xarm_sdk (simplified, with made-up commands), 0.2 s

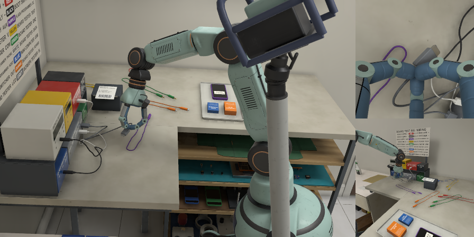R 459 16 934, 3 37 -93, 95 26 14, 1, tips 0 -7 132, 7 4 130, -7 7 133. Base. Camera -29 1102 1683, 24 -83 -51, -95 -31 6
arm.set_servo_cartesian([458.6, 16.4, 934.3, 171.4, -20.1, 108.5])
arm.set_gripper_position(4)
arm.move_thumb(0.0, -6.8, 132.4)
arm.move_index(6.8, 4.2, 130.1)
arm.move_middle(-6.9, 7.4, 133.1)
base.move(0.0, 0.0, 0.0)

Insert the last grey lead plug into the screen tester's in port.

arm.set_servo_cartesian([483.0, -25.0, 931.6, 170.2, -19.1, 93.5])
arm.set_gripper_position(0)
arm.move_thumb(0.0, 2.6, 126.0)
arm.move_index(-1.6, -0.8, 123.6)
arm.move_middle(4.6, -2.6, 122.6)
base.move(-0.1, 0.0, 0.0)
